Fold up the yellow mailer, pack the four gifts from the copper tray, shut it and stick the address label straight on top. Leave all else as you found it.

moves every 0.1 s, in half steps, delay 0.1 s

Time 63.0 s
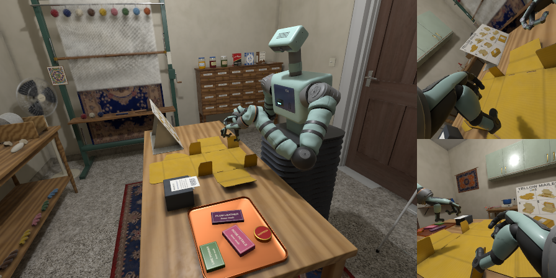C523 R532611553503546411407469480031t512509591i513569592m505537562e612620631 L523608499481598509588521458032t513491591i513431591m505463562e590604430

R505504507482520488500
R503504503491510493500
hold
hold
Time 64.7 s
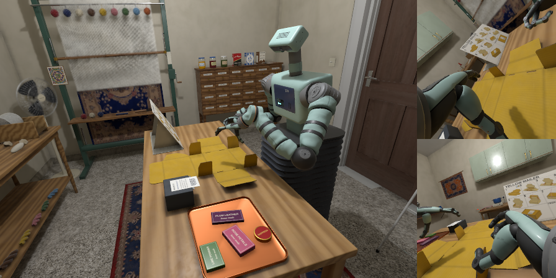C523 R532611554496537407404474494037t513506594i512575594m505537567e621622624 L523608499481598509588521458081t513531589i518390590m503389591e590604430

Rt499467495i505530495m499569521
Rt499475489m500556504
Rt499486490i503508497
Rm500512494
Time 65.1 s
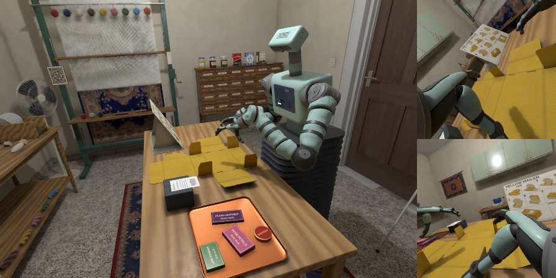C523 R532611554496537407404474494080t513471592i517608591m503603595e621622624 L523608499481598509588521458081t513531589i518390590m503389591e590604430

hold
Rt500501501i500498501m500502500 L498502505499498498500t500497504i500504504m500504504
R504504499t500503503i500496503m500499502 L489504515499490496500t500496503i500503502m500502501
R503504497i500495503m500497503 L482504525497486493500t500499501i500502501m500501501
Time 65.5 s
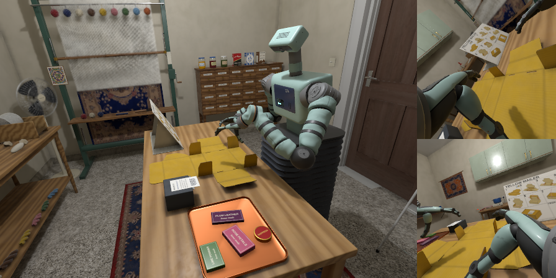C523 R532611554496537407404474494080t513469590i518609591m503610591e621622624 L522608500482598508589520459081t513530590i518391591m503391592e589604431

R503506497t500504503m500498501 L479504528497484493500t500497503i500505504m500505504
R505506496t500499500i500499501m500499501 L479506528499484492500t500493506m500507506
R505508496t500503502i500497502m500496503 L479508528499484492500t500491507i500505504m500505504
R504508494t500502502i500496503m500495504e501504487 L479510528497484493500t500491506i500506504m500505504
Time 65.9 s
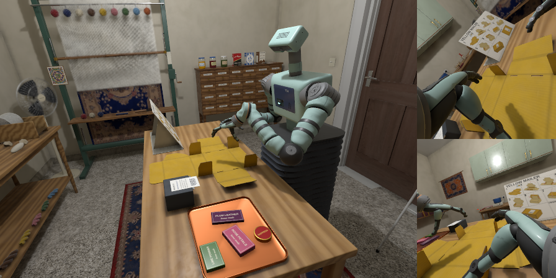C523 R533612552496537407404474494080t513472592i518606593m503607594e622622623 L517609506487599505595514470081t513525595i518396595m503396597e580603438

R504510494t500503502i500496503m500495504e501504487 L478512526497484493500i500506504m500505504
R504510494t500503502i500497503m500495504 L480514525499486492500t500495503i500509506m500509506
R504512494t500503502i500497503m500496503 L480520525499486492500t500495502i500505503m500506503
R504514494t500504503i500495503m500495503 L479526528497484493500t500495503i500507504m500507503
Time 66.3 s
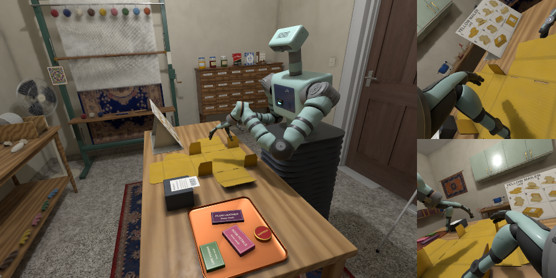C523 R533613551496537407404474494080t513475595i518601597m503601599e623622621 L513612512494600502598507481081t513516600i518404601m503403602e574602447

R504516494i500495503 L479534528497484493500t500494503i500507503m500506503
R506520493t500505503i500494503m500495503 L481550523498486494500
R507524491t500503502i500496503 L487570516500490496500t500494502i500505502m500505501
R506528489t500503502i500496503m500496503 L495582509499494498500m500505500
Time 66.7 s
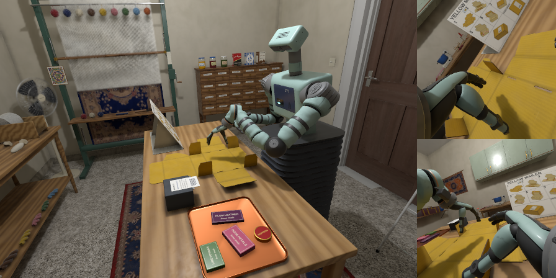C523 R533617550496537407404474494080t513480598i518595601m503596602e624622620 L508621517499600500600500493081t513511603i518411604m504410605e570603456

R506536487t500503502 L499578503500498500500
R506538487t500503502m500498501 L502566499t500501500i500503501m500501500
R504536490t500504502 L502546499t500499500i500502500m500501500
R503534492t500502501e502504488 L502530499t500499500i500501500
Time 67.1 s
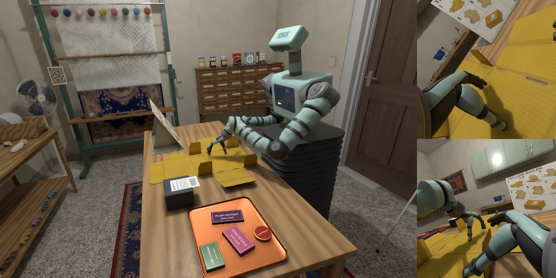C523 R534624547496536407404474494080t513484601i517592603m504593604e625623619 L508637518501600500600499494081t513508604i517414605m504414605e574607457

R504532494t500502501 L502522499
R498526494 L502518499
R484514493t500501500 L504518499m500500501
R475502491499498498500
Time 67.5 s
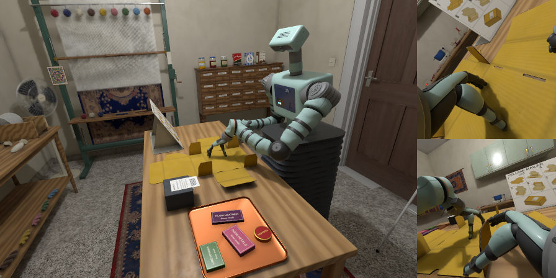C523 R534630545496536407404474494080t513486602i518592603m504592604e625623617 L508639518499600500600501494080t512507604i517415605m503414604e575608457

R473492492494494496500 Lm500501502
R475484491489490494500 Lt501500500m500502502
R472476490481486490500 Lt502500500
R467472487474486489500 Lm500502502
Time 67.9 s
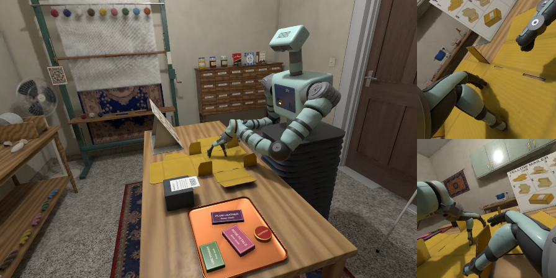C523 R528626543503530405403477490080t513486601i518592603m504592604e616625618 L508639518498600500600502494081t513507604i517414605m503414604e575609457

R461472488470492490500 Lt501499500
R454476488469498493500t499502501 Lm500503502
R451482490472504494500 Lm500503503
R449490492476512495500t499503502
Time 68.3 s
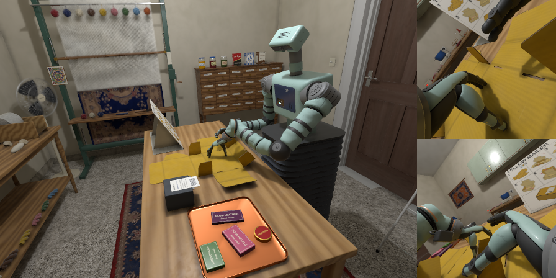C523 R520619541509508401402481490080t514484601i518592603m504592604e605628617 L508639518498600500600502494081t513507604i517414605m503413604e575609457

R448498493481516495500t498505502 Lt500499501
R447504491486516497500e475510469 Lm500504502
R448510489t497507502e464504485
R459506490500504496500t496506502e458498508 Lt500499500
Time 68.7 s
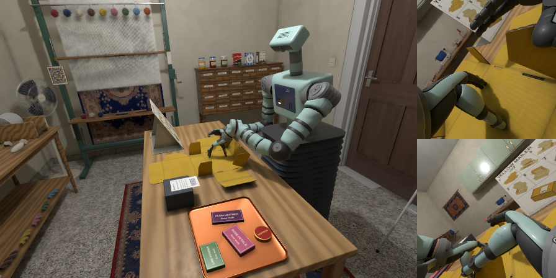C523 R509618539499495400401484501080t515485602i518592603m504592604e600630608 L508639518497600500600503494080t513507604i517414605m503413606e575609457

R481484497504504488500t495505501e462484554
R496468501507502480500t495505501i500499500e452468595 Lm500504501
R495472498511496474500t496504500e441464584
R479484491517494472500t500501500i500498501e442478532
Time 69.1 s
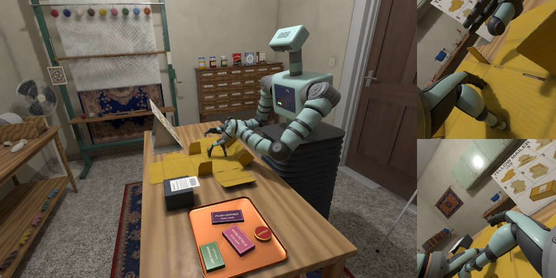C523 R505614539498499400400495502080t511491603i518591603m504592604e591627618 L507639518497600500600503494081t513507604i517414605m503414605e575609457

R454494482524492475500t501503501i500495502m500498500e429490490 Lm501505502
R433500473530490477500t502499500i500497501m500496501
R423502469530490479500t501499500i500497501m500495501
R419500466531490481500t501499500i500496500
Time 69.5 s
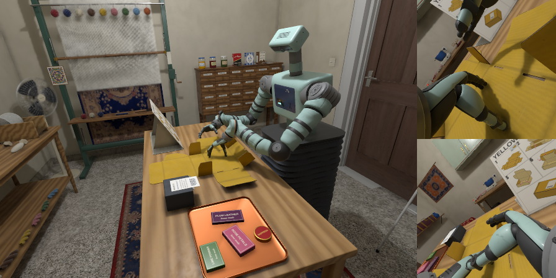C523 R494612534507517402401515496080t512492603i517587605m504590604e575623620 L507639518497600500600502494081t513507604i517414605m504414605e575609457

R420502463531490481500t501502502i500497501m500496501 Lt500498500
R423502464530492479500t500507502i500497501m500498501 Lt500497500
R432502465530494477500t500512502i500496501m500497500
R448512472526498474500t500503500i500498500m500496500 Lt500496501
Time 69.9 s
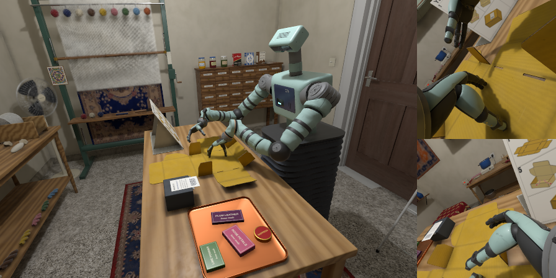C523 R477613527518537409405531494078t512494605i517584606m504586606e550612614 L507639518497600500600503494081t513507604i517414605m504414605e575609457

R468530480518506471500t500504501i500497501m500498500 Lt500496501
R486544486511512470500t501512502i500491501m500495500 Lt500496501
R494550491508514473500t501520501i500486501m500494500 Lt500495500m500505501
R498542494506510483500t501516500
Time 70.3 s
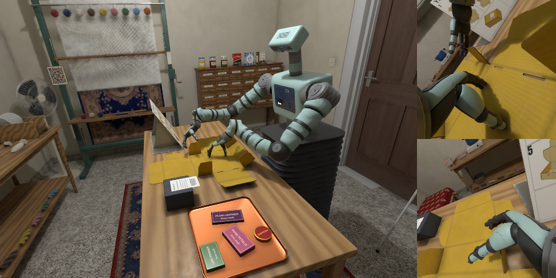C523 R471620523523542412415552503061t513505607i517577607m504581605e539604606 L507639518497600500600503494080t513507604i517414605m504414605e575609457

R501522497503506492500t500487497i500509498m500502500 Lm500506501
Rm500504500
R500504500500500500500 Lt500496501
Lm500507502
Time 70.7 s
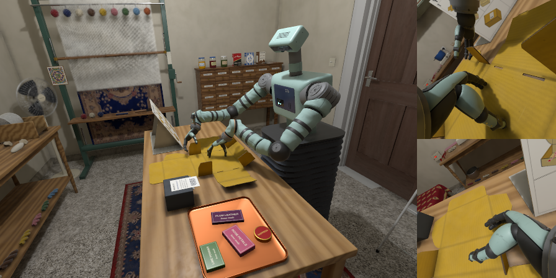C523 R470624523523543412418557507067t513501605i517580606m504581605e539604605 L507639518498600500600502494078t513505604i517414605m503413605e575609457

hold
hold
R512502504 Lt500497501
R525502507 Lt500497500
R527498508496502500500
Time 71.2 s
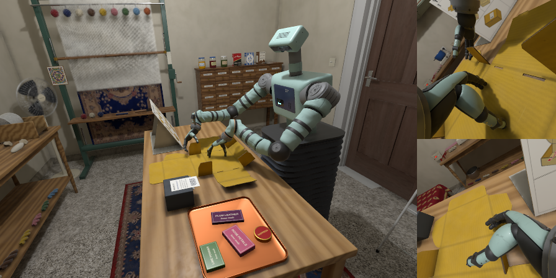C523 R471624523523543412418557507073t513496604i517582605m504582605e539604605 L507639518498600500600502494078t513505604i517414605m503414605e575609457

R525492507492504501500
R525482507484510502500 Lm501507502
R527474508476514499500
R533472513471510499500e541530522 Lt500497501
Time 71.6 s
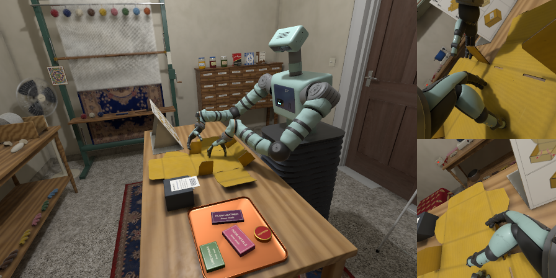C523 R477621524518537409418556506075t513496604i517582605m505586605e544608611 L507639518498600500600502494078t513505604i517414605m503414605e575609457

R540474514470506499500m497494501
R544482517470500501500m497493501 Lm500505502
R547488520472494500500m497492501
R548496522477490501500m496491501 Lt500498500
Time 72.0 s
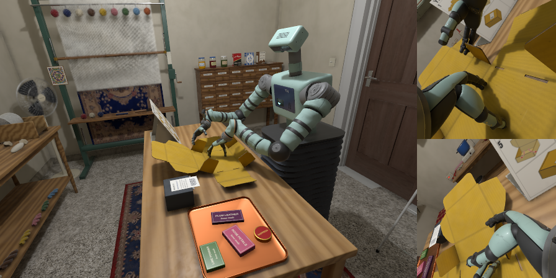C523 R484615527514516402417556498075t513496604i517582605m506587605e555615615 L507639518498600500600502494077t513505604i517414605m504416605e575609457

R548504522481486501500 Lm499504501
R547512520484486502500m496494500 Lt501498500
R547518515489488504500m495496500 Lm499503501
R546524514493492505500m495499500 L501518497m500503502
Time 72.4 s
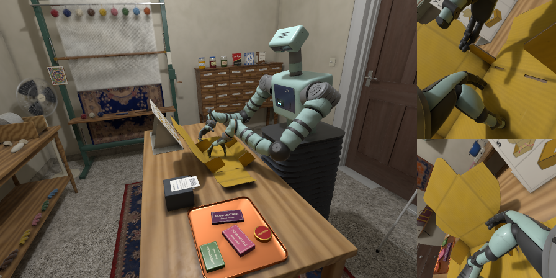C523 R495613532522502403416551482072t513496604i517582605m506579605e564618621 L507639518498600500600502494077t512504604i517414605m504416605e575609457

R539528510496496506500m495502500
R524522505m495505500
Rm494507499
Rm494509499 Lm500503501
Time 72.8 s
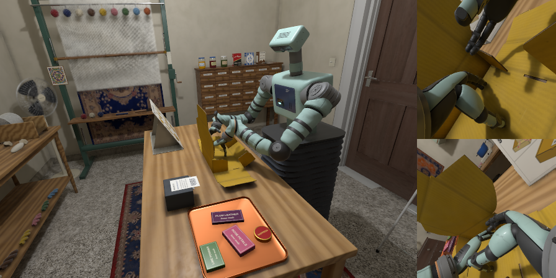C523 R503616534525500403414545477069t513496604i517582605m505574606e572621623 L508639518498600500600502494076t512503604i517414605m504415605e575609457

Rm494511499 Lt502499500
Rm494513499
Rm495514498
Rm495515498
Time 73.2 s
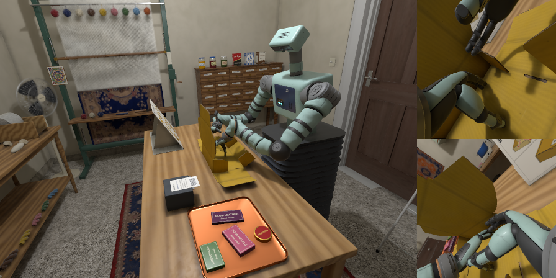C523 R504615534526500403414545477070t513496604i517582605m503575606e572621623 L508639518498600500600502494076t513504604i517414605m504415605e575609457

Rm495516497 Lm499502501
Rm495516497 L499508498
Rm495517497 L500482500m499502502e489488500
Rm494518497 L507456501501504497500t500501501i500501500m499504501e485482495
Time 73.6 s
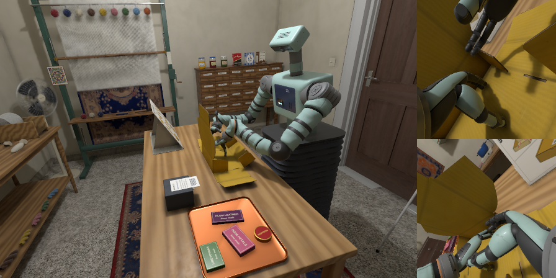C523 R504615534526500403414545477071t513496604i517582605m504577606e572621623 L508638518499600499600501494075t514503604i517414605m503415606e575609457

L522440506502514499500t499503501m500501500
Rm493519496 L537444511501526502500t499501501i500502501m500500499
Rm493520495 L546460512501532504500t499500500i500501500
L548474511501534504500t500498500i500502500m500498499
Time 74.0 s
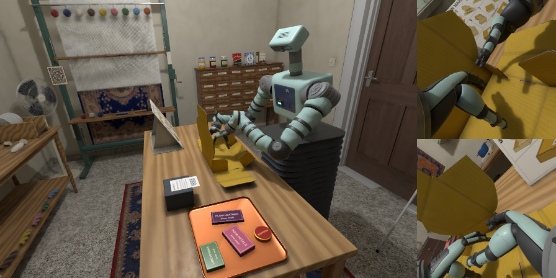C523 R503615534526500403414545477072t513496604i517582605m504579606e572621623 L514626520498600501598502480076t513505605i517416605m503417606e574606454

Rm492519495 L550482512503536503500t500495501i500504501m501500500
Rm492519495 L551486514503538503500t500500499i500501500
L551488514503538503500t500498500i500502500m500501500
Rm491519495 L553490513503538503500t500490501i500507501m500504500
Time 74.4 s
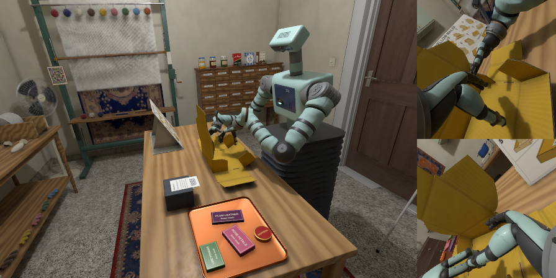C523 R504615534526500403413544477073t513496604i517582605m505581606e572621623 L525621523495600503589506454072t513502605i517419606m504417606e577606448

L558492515501538504500t500498500i500502500m500503500
L565492517502536506500t500498500i500503500m500504500
Rm490518494 L575494519503536503500t499501499m500504500
L578502527503532501500t500499499i500502499m500504499
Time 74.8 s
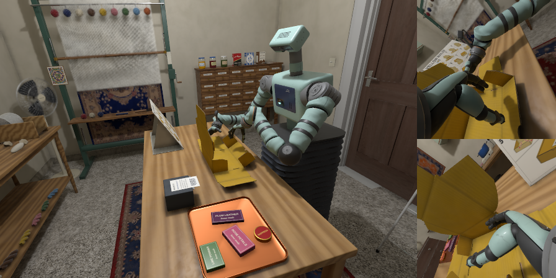C523 R504615534526500403413544477073t513496604i517582605m505582606e572621623 L539618526492599507572511432064t513498605i517423606m504421606e580606442

L572518540503518501500t500498499i500502499m500505499
Rm489518494 L559536550502508499500t500497500i500503500m500505500
L539558553t500495500i500505500m500505500
L518570545t500495500i500505500m500505500
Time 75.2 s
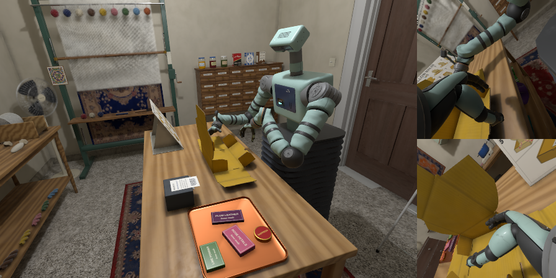C523 R504615534526500403413544477073t513496604i517582605m504582605e572621623 L554623535492599509563512423057t513496604i517426605m504427605e584611445

L502572521500500500500t500498500i500501500m500501500
L487556501t500489500i500507500m500504500
Rm488517494 L470524490t500499500i500501500m500500501
Rm488517495 L458498487t500492500i500506500m500503500
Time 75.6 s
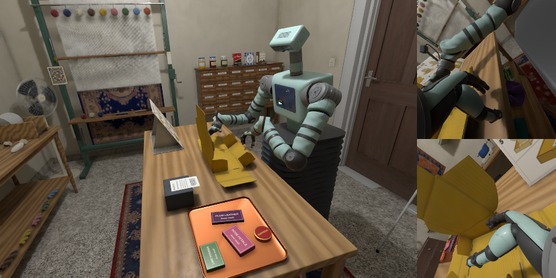C523 R504615534526500403413544477074t513496604i517582605m504583605e572621623 L554635539492599509563512423045t513489605i517432605m504431605e590616449

L459480489t500503500i500498500m500499500
L464472491
Rm489514495 L464472491m500499500
L459478489m499498500
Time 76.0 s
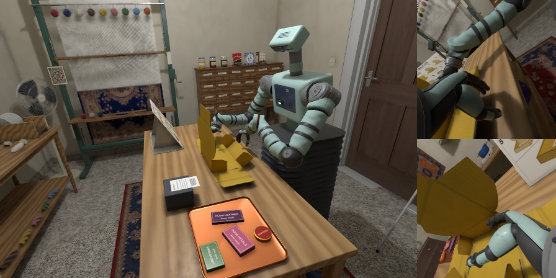C523 R503615534526500403413544477075t513496604i517582605m503586605e572621623 L546630537492599509563512423045t513489605i517431605m505432605e584612447

Rm489512496 L454486486
Rm490511496 L453494485m498496501
Rm490510497 L455502486
R496520500501500497500m490509497 L465508488m498495502
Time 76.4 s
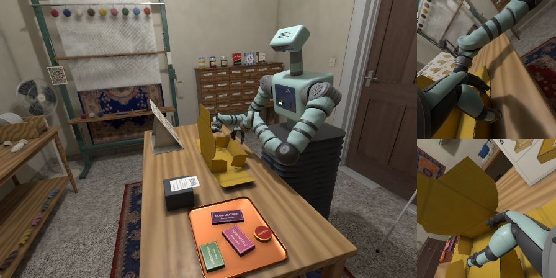C523 R504615534526500403413544477075t513496604i517582605m503587605e572621623 L538625535491599510562513423046t513490605i517431605m505433604e579607446

R498526501499500507500m490508497 L478514494m497495502
R500528500495500515500m490508497 Lm497497501
R503530501494500522500m490509497 Lm497498500
R504532500493500526500e535522469
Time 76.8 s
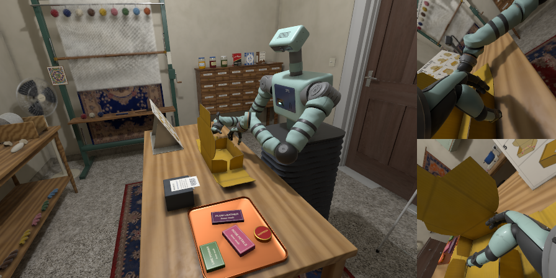C523 R504616534525500403408532476074t513496604i517582605m503583605e575623621 L535626535492599510563513423048t513490605i517431605m503429606e578606446

R504534500492500527500e534522462 L497504497
R504534499492500527500e529518465 Lm499500500
R504534499492502527500m490508498 Lm499500499
R504532500491500525500 Lm500501499
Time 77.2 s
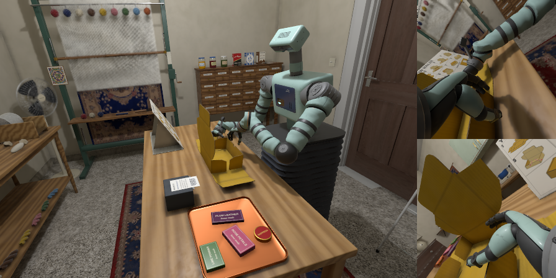C523 R506620534525501403403505475076t513496604i517582605m504587605e583628613 L535626534492599509563512423048t513491605i517431605m502429606e578606446

R503528501493500520500m490503499
R501526502495500515500t499500500m491501499
R500522500t494499500m492500499
R500520500t491498500m493498500
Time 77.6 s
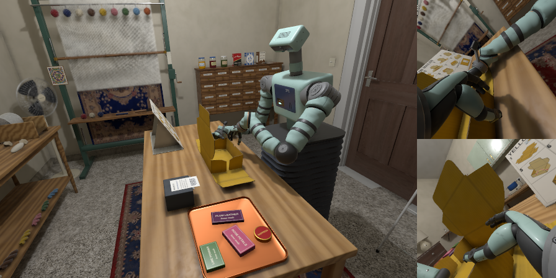C523 R506622534525500403404487476075t522498605i517582605m502589604e587630605 L534626534492599509563512423048t513491605i517431605m503430605e578606446

Rm493497500 Lm500501500
Rt488497499m493497500
Rt489500500i500498501m498499501 Lm501501500
Rt491505501i500495501m500497501
Rt491509501i500493501m500495501 L498504501
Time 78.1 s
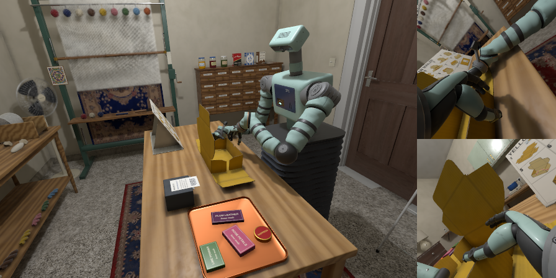C523 R506622534525500403404488475073t522499605i517582606m504587605e587630605 L534626534492599509563512423047t513491605i517431605m503431605e578606446

Rt491510501i500493501m499494501 L498504501
Rt491508500i500494500
Rt492503499i500498500
Rt492498499i500501500
